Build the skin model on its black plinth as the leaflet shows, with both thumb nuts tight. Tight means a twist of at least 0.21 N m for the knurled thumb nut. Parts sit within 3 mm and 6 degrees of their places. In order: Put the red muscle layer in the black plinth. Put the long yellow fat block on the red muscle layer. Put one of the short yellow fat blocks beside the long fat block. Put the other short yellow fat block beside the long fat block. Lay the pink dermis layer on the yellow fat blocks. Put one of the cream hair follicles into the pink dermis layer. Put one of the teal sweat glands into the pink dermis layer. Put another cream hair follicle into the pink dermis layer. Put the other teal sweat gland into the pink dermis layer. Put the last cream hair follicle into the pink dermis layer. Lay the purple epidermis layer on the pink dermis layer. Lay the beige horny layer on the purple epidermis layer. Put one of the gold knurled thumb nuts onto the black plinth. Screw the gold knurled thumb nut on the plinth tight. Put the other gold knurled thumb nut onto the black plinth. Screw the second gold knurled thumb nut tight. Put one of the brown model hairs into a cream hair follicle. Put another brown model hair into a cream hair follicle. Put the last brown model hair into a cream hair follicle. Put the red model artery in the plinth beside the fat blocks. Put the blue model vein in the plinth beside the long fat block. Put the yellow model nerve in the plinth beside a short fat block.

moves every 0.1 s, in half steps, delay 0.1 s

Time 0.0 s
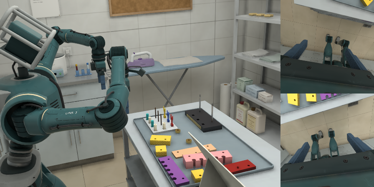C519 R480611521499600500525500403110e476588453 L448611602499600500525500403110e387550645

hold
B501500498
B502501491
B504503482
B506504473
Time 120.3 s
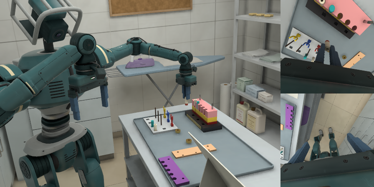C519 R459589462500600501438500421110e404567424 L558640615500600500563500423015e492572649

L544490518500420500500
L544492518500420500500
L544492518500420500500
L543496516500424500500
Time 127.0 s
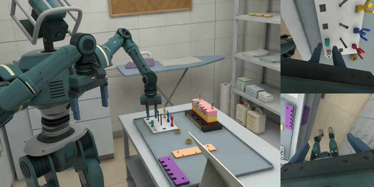C519 R459589462500600501438500421110e404567424 L509664610500600500599500489031e475559656

L500532500
L500518500
hold
hold
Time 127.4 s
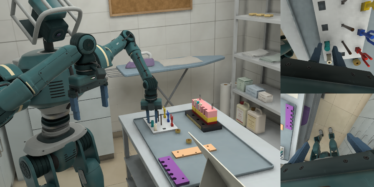C519 R460589462500600501438500421110e404567424 L509670611500600500599500489031e480562655

L500498500500500500478
hold
L500500500
hold
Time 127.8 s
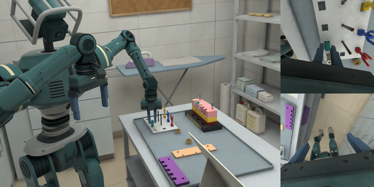C519 R459589462500600501438500421110e404567424 L509670611500600500599500489016e480562655

hold
hold
L500500500500500500494
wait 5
L500476500
L503450500500502500500
L510428500500512500500e458476510
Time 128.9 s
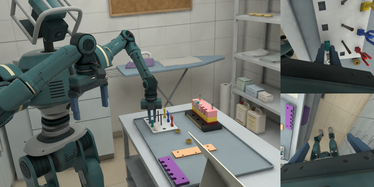C519 R460589462500600501438500421110e404567424 L509669611500600500599500489015e478561655

L523416501498526501500e455480512
L541414503500546503500
L558424503500562500500
L566450502500572500500
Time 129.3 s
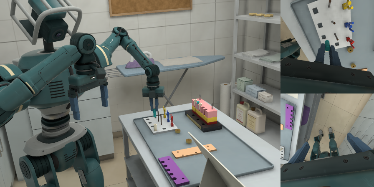C519 R459589462500600501438500421110e404567424 L514651611500600500595500470015e470557657

L568474503500578500500
L568486503500580500500
L570490505500580500500
L567490504500580500500
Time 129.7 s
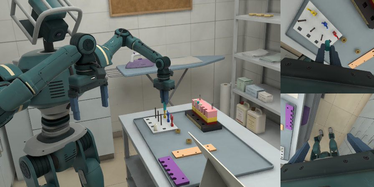C519 R459589462500600501438500421110e404567424 L529643611499600500564500423015e476560656

L567490504502580499500
L568490503500582497500
L567492504499580498500
L567490504500580500500
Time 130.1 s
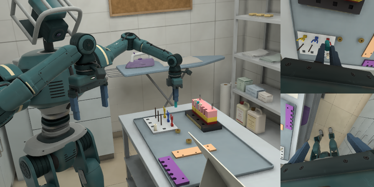C519 R459589462500600501438500421110e404567424 L544641612499600500509500400015e484565653

L568490503502582499500
L568490503502582499500
L567490504500580500500
L568490506500580500500
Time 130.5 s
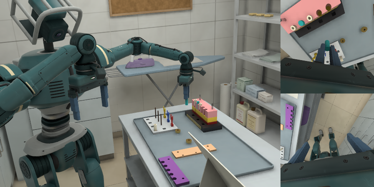C519 R460589462500600501438500421110e404567424 L558639613499600500451499413015e494572648

L567492504502580499500
L566496502500580497500
L561502503500572497500
L544518503502546499500
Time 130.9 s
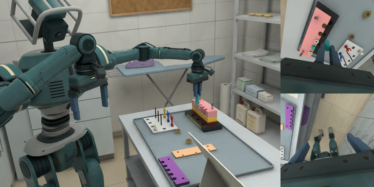C519 R459589462500600501438500421110e404567424 L573637614499600500410499456015e503580639

L523530501502518499500
L508522501502506499500
L503508500
hold
